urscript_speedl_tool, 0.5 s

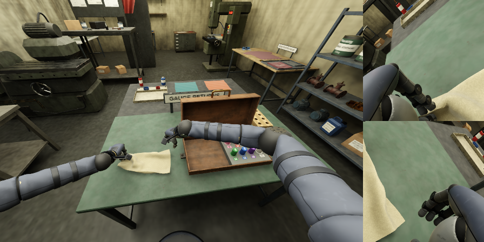R -57 567 434, 0 100 -1, -63 1 78, 37, tips 15 22 124, 21 73 125, 4 75 125, -13 74 122, -28 76 109. L -343 644 407, -3 98 19, 13 19 -97, 2, tips 16 -28 124, 23 -44 124, 6 -45 125, -10 -43 56, -22 -42 51. Base. Head 0 42. Camera 683, 0 67 74, 100 0 0

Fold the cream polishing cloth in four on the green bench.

speedl(in_tool([0.034, 0.033, 0.081, 0.00, 0.00, 0.71]), a=5) # right
rq_move(156) # right
set_thumb([0.000, -0.004, 0.002]) # right
set_index([0.000, 0.004, 0.001]) # right
set_middle([0.000, -0.002, 0.001]) # right
set_ring([0.000, 0.000, 0.000]) # right
set_little([0.000, 0.000, 0.000]) # right
speedl(in_tool([-0.002, 0.061, 0.025, -0.10, 0.00, 0.00]), a=5) # left
rq_move(241) # left
set_thumb([-0.002, 0.018, 0.004]) # left
set_index([0.007, -0.031, 0.008]) # left
set_middle([0.000, -0.029, 0.006]) # left
set_ring([0.000, 0.001, 0.006]) # left
set_little([-0.001, 0.002, 0.004]) # left
set_base([0.000, 0.000, 0.000])
set_head([0.00, 0.00])
